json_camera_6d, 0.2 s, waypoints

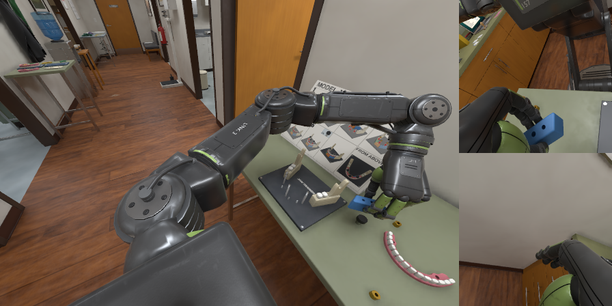R 548 282 -16, 1 75 66, 100 -1 -1, 96, tips 15 -12 123, 21 106 124, 4 106 125, -13 107 122, -28 104 102. L 343 124 392, -1 76 65, 35 -61 71, 18, tips 14 -30 124, 23 -63 125, 5 -63 126, -10 -43 56, -22 -42 51. Base. Head 60 41. Camera 1359, 0 -75 -66
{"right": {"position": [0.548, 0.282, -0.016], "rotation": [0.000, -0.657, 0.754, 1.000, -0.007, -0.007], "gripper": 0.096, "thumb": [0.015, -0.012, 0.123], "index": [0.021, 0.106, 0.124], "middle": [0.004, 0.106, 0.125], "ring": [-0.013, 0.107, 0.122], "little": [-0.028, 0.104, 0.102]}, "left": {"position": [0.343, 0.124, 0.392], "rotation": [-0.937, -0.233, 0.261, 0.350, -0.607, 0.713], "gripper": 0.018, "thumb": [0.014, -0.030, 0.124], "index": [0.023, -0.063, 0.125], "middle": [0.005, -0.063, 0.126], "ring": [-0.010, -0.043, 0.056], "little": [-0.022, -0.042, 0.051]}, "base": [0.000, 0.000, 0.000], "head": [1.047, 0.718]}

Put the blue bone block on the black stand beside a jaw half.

{"right": {"position": [0.547, 0.283, -0.017], "rotation": [0.000, -0.659, 0.753, 1.000, -0.007, -0.007], "gripper": 0.096, "thumb": [0.015, -0.012, 0.123], "index": [0.021, 0.106, 0.124], "middle": [0.004, 0.106, 0.125], "ring": [-0.013, 0.107, 0.122], "little": [-0.028, 0.104, 0.102]}, "left": {"position": [0.343, 0.125, 0.391], "rotation": [-0.937, -0.235, 0.260, 0.350, -0.609, 0.712], "gripper": 0.003, "thumb": [0.015, -0.055, 0.115], "index": [0.022, -0.053, 0.121], "middle": [0.005, -0.049, 0.120], "ring": [-0.011, -0.044, 0.055], "little": [-0.021, -0.041, 0.052]}, "base": [-0.009, 0.017, 0.093], "head": [1.047, 0.718]}
